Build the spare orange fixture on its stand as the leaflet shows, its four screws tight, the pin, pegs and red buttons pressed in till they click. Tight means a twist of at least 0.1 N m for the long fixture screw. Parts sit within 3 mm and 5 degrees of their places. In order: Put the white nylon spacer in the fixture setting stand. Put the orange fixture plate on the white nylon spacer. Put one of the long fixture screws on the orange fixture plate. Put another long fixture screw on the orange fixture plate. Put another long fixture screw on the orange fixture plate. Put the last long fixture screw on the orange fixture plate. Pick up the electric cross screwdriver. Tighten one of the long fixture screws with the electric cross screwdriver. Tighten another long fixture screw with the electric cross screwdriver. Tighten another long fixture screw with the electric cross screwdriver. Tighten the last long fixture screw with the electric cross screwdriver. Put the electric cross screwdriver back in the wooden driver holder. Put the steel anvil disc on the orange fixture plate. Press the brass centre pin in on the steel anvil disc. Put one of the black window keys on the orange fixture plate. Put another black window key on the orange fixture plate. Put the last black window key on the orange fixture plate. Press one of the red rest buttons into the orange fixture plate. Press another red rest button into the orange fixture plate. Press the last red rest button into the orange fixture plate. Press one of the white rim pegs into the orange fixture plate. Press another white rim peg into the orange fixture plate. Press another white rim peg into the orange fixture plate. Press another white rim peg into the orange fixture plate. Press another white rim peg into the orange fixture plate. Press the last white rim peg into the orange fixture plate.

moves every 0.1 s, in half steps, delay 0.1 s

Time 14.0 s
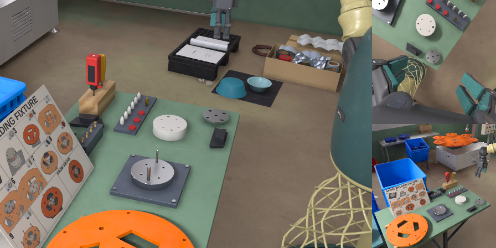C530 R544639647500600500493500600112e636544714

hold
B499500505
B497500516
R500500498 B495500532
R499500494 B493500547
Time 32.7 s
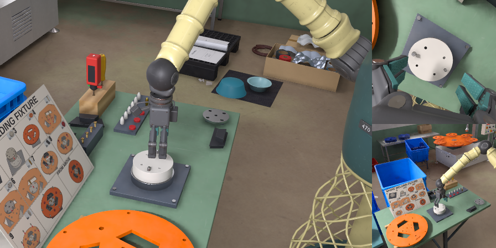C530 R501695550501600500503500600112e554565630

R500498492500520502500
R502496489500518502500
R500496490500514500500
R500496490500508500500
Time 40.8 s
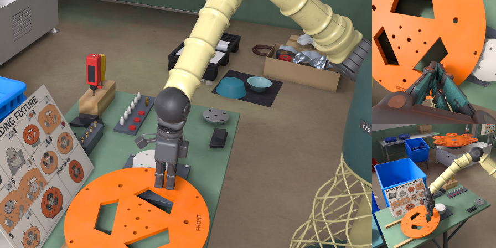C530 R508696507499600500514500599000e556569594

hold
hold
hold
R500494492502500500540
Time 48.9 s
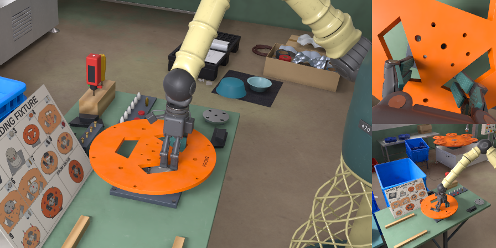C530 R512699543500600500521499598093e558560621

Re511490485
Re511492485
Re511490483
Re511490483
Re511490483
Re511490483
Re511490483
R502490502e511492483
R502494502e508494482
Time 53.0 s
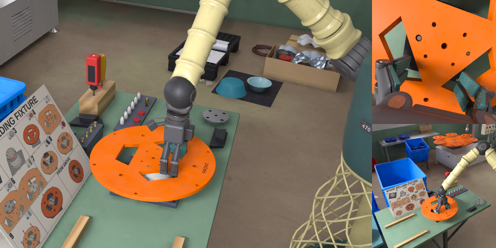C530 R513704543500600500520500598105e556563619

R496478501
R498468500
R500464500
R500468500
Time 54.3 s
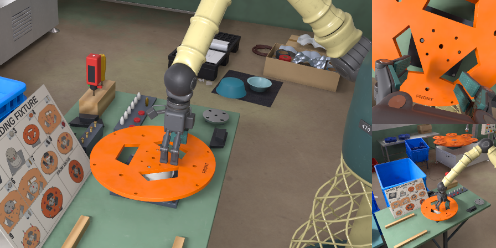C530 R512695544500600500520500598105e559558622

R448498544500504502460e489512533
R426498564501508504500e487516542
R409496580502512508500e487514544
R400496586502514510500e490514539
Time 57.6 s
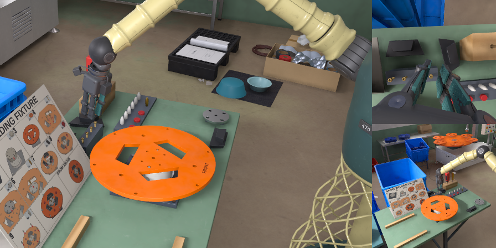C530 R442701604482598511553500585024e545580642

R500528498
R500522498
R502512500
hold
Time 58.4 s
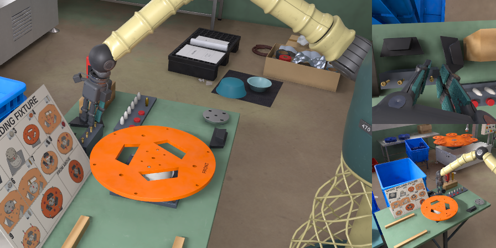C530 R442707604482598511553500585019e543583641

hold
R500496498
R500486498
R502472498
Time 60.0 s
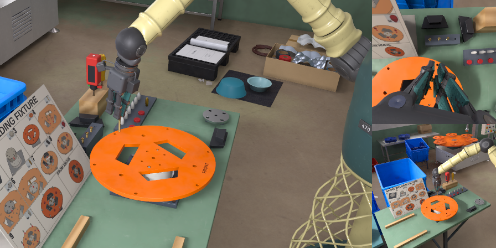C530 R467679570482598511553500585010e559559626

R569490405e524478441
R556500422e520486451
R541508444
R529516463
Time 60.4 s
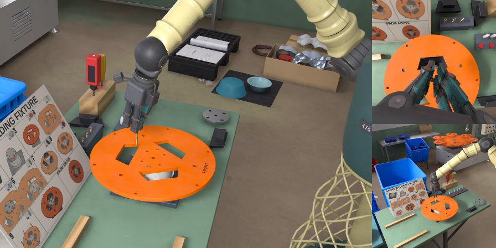C530 R483677548482598512553500585010e564553612

R516518478
R506518490
R502512498
R500506500
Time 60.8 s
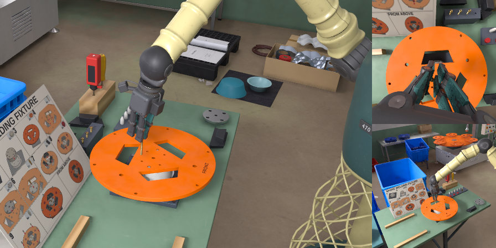C530 R486681544482598511553500585010e565554607

hold
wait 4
R502502500
R502506500
R504508499
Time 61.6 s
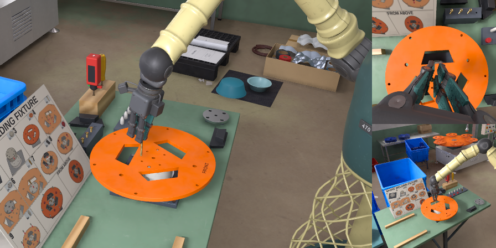C530 R486682544482598511553500585010e565554607

R504508499
R503508497
R503510497
R504510499
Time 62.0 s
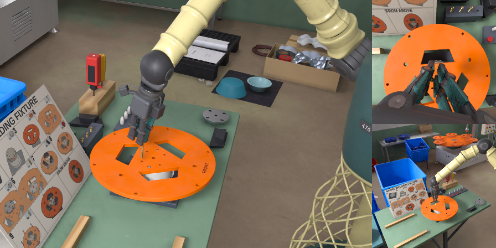C530 R486683543482598511553500585010e564555606

R502510500
R502510500
R500510500
R500510500
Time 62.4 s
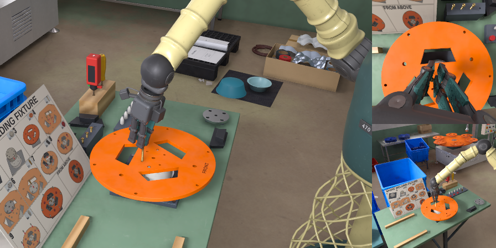C530 R487686543482598511553500585010e564556605

R500510500e493508506
R502510500e493508506
R500510500e496504499
R500510500
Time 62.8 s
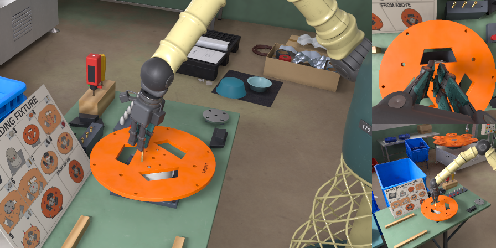C530 R487688543482598511553500585010e563557605

R502510498
R502510500
R500510500
R500510500
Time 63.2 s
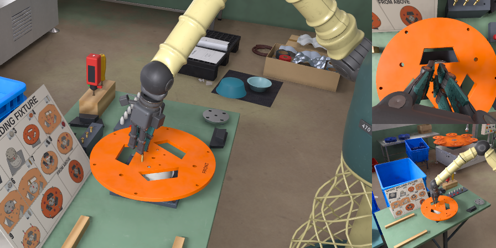C530 R487690543482598511553500585010e562558604

R500508500
R500508500
R502510500
R502512500
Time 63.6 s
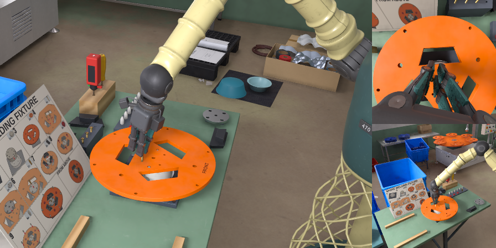C530 R487693543482598511553500585010e561559603

R500510500
R500510500
R500510498
R502510498
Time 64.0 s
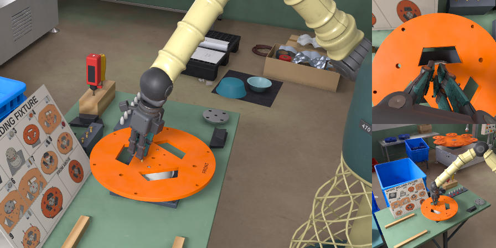C530 R487695543482598511553500585010e561560602

R502508500
R500506500
hold
hold
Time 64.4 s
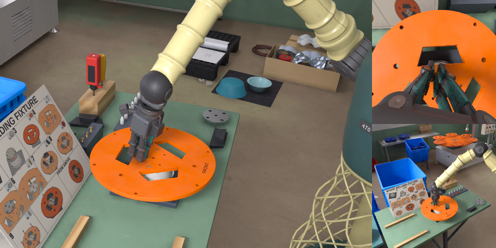C530 R487697543482598511553500585010e560561601

hold
R502498498500500500514
hold
hold
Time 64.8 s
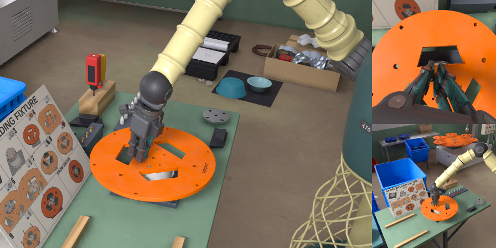C530 R487697543482598511553500585013e560561601

hold
R500498502
R500484502
R497470505
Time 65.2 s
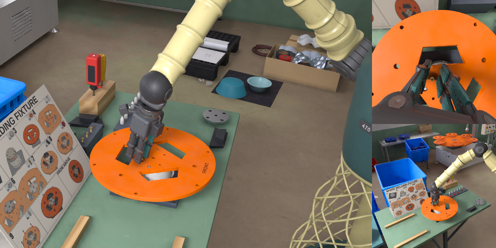C530 R487697543482598511553500585024e560561601

R477464526e498492537
R454466553e486502558
R429480579e478512566
R414494595e470524568
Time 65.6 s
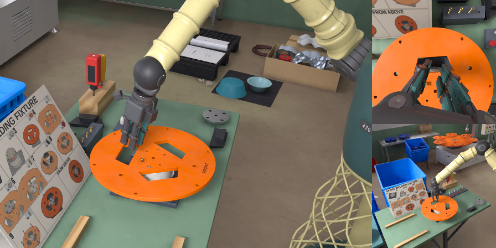C530 R482690549482598511553500585024e560559609

R411502598e466534567
R409506600e467538565
R409510600e468542560
R413510597e469544554
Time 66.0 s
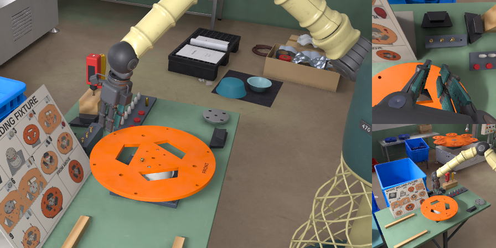C530 R460690573483598511553500585024e553566624

R423516587e471544545
R434520572
R452526554
R470528533
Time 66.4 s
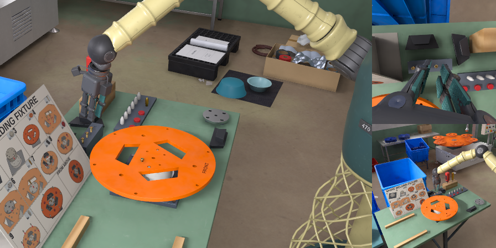C530 R443694591483598511553500585024e546577634

R485524516
R495518505
R500512500
R502506498
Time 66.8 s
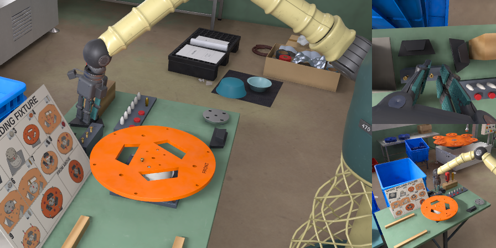C530 R440700595483598511553500585024e543581635

hold
hold
hold
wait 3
R502514500
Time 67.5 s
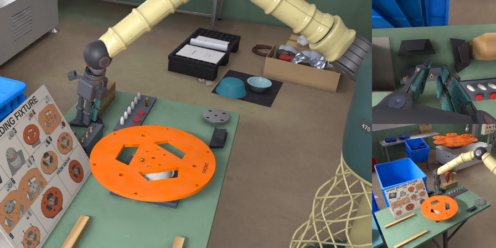C530 R440700595482598511553500585024e543582635

R502528500
R500530500
R500524500e493516504
R502512500
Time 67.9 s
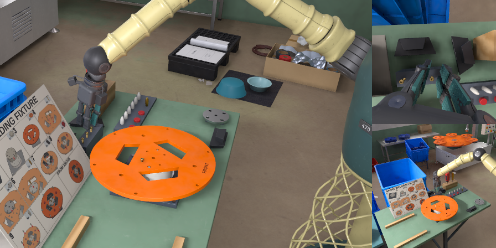C530 R440706595483598511553500585024e542584634

hold
hold
hold
R502500500500500500476
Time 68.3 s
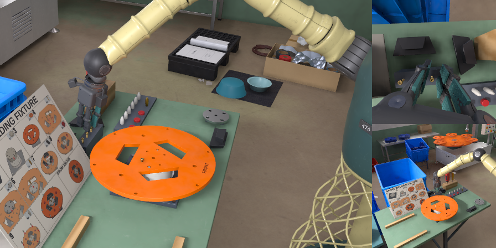C530 R440707595482598511553500585024e541585634

hold
hold
hold
R500496498
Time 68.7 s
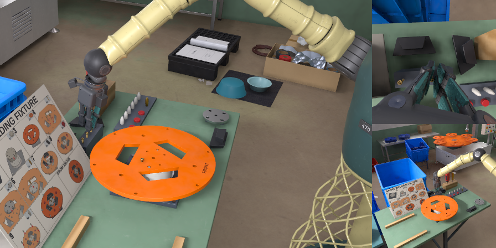C530 R441707595483598511553500585010e541585634

R500486500
R502470500
R502446500
R502428500
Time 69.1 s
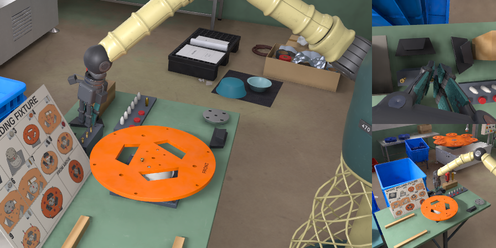C530 R440702595482598511553500585010e542584635

R502426498
R508436492e519472512
R544446466
R582454437
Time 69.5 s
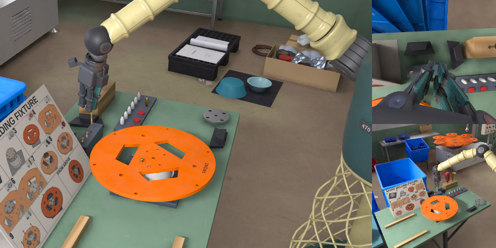C530 R441689594482598511553500585010e546576637

R605458417e549428471
R612466412
R608476415500500498500
R605482417e545448461
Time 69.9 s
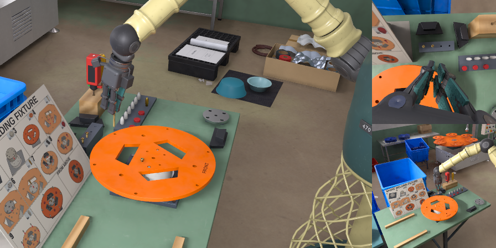C530 R465679576481598511553500585010e557561631

R594486426e538460469
R582492437
R563506451
R545516463
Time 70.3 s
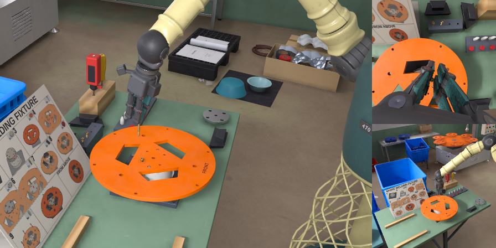C530 R484677561482598511553500585010e566551622

R526520480
R512518491
R503510497
R500506498
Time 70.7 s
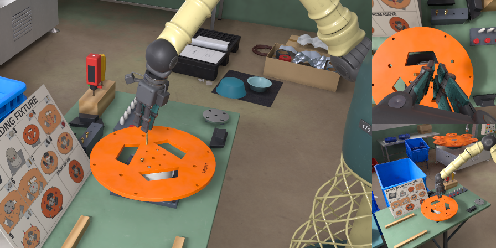C530 R489681557482598511553500585010e568550617

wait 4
R502500500
hold
hold
hold
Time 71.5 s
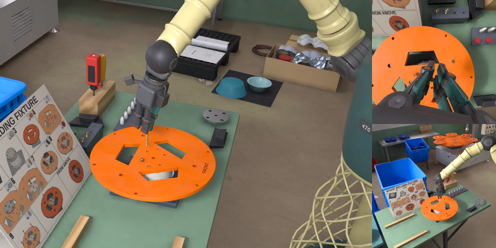C530 R489682557482598511553500585010e567550616

R502502500
R502506500e495504505
R503508497
R503510497
R503510497
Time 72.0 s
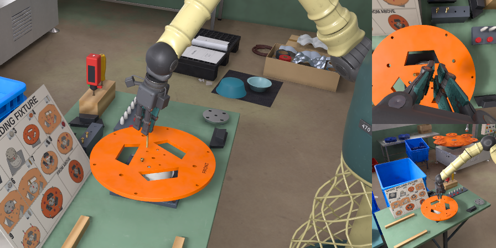C530 R489683557482598511553500585010e566551617

R503510497
R504510499
R502510500
R500510500
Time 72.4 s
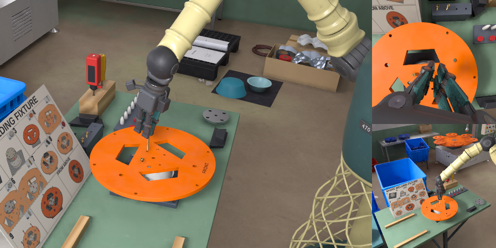C530 R490686556482598511553500585010e566552615

R500510500
R502512500
R502512500
R500510500
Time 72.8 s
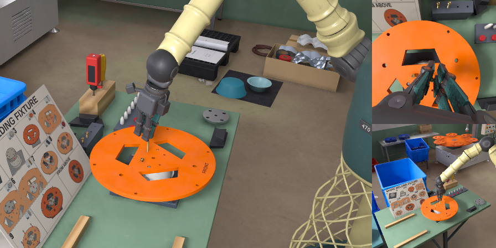C530 R490688556482598511553500585010e565552614

R500510498
R500510498
R502510500
R502510500
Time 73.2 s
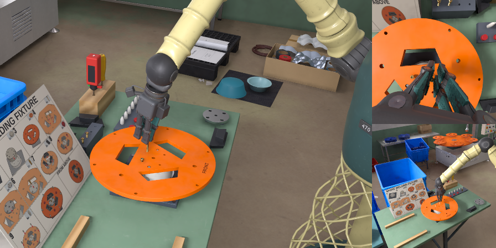C530 R490691556482598511553500585010e564554613

R500510500
R500512500
R500512500
R502510500e493508504
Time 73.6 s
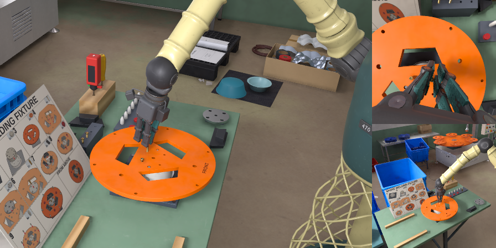C530 R490693556482598511553500585010e564555612

R502510498e493508504
R500512500e495506497
R500512498
R502510498
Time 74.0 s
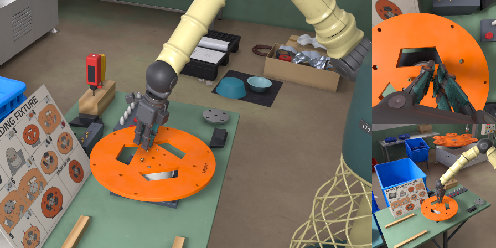C530 R490696556482598511553500585010e562556611

R502508500
R500506500
hold
hold
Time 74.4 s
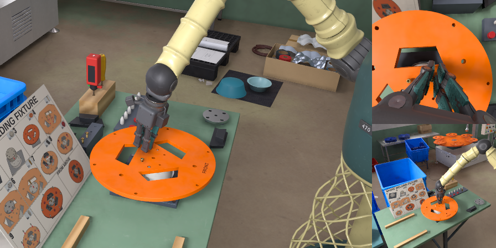C530 R490698556482598511553500585010e562557610

R502500500
hold
hold
R502500498498500498514
hold
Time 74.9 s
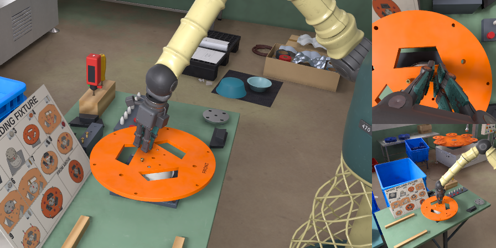C530 R490698556482598512553499585010e562557610

hold
hold
R500496500
R500486500
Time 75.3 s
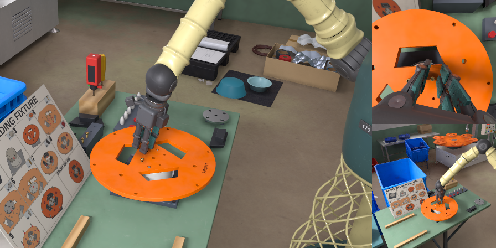C530 R490698556483598511553500585024e561557611

R497474503
R476466513
R451466529
R422480546e474524547
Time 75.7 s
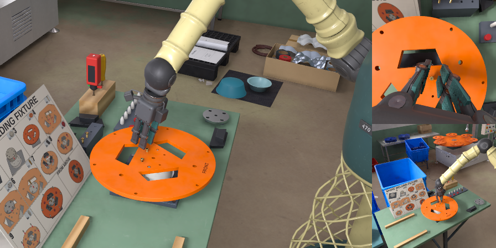C530 R489694557483598511553500585024e562556613

R402492557e460540550
R393502561e457548544
R395506560e456554534
R396510560e459556529
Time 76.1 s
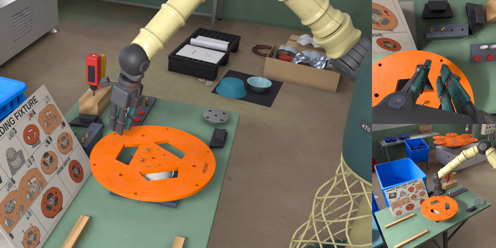C530 R467690569483598511553500585024e555564623

R400512557e460558523
R416518547e467554516
R434522537e471548508
R454524523e480538502
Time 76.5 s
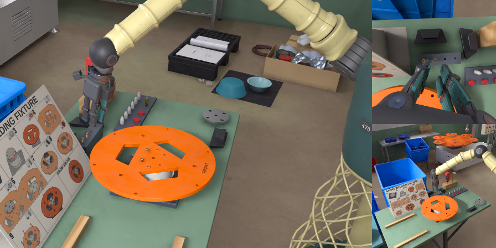C530 R446693582484598511553499585024e546577629

R470524515e484530500
R487522507
R494518501
R500510498
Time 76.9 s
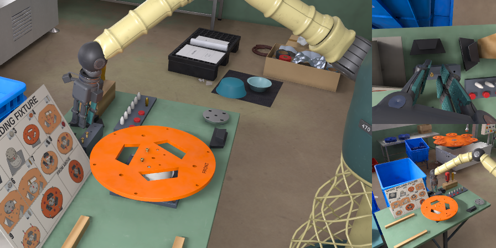C530 R438699586483598511553500585024e541584630

R502504498
hold
R502500500
hold
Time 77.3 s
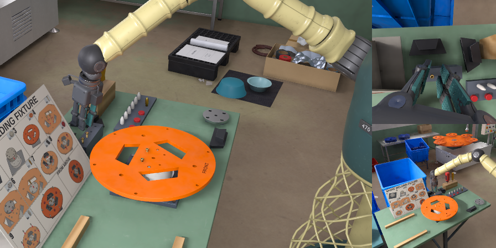C530 R438701586483598511553500585024e541585629

hold
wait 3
R502512500
R502526500
R502530500500500502500
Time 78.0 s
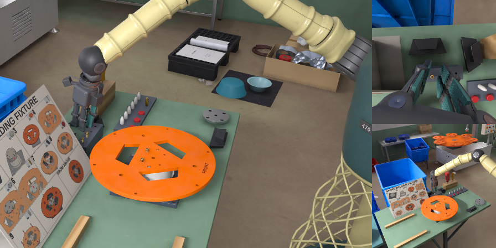C530 R438701586483598511553500585024e541585629

R502522500
R502510500
hold
hold
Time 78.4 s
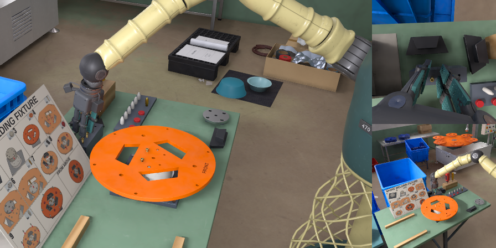C530 R439707586482598511553500585024e540587628

R500498500500500500476
hold
R502498500
hold
R502496500
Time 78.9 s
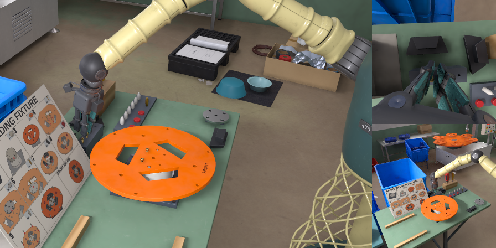C530 R439707586482598511553500585010e540587628

R502484498
R500466498
R502438500e514474515
R506414499e521462520
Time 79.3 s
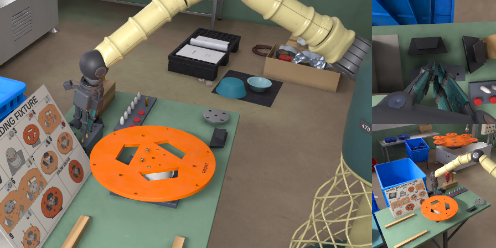C530 R439703586482598511553500585010e541585628

R524402489e532446513
R548408475
R581434458
R607460446
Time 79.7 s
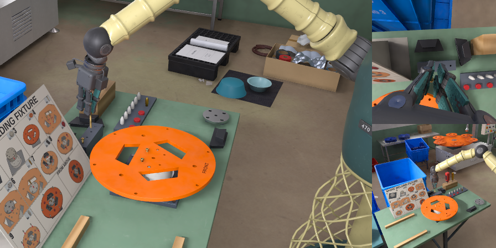C530 R444684583481598511553501585010e548573631

R620484441e551432482
R623500438e547442479
R625510437e546448469
R620510441e545452463
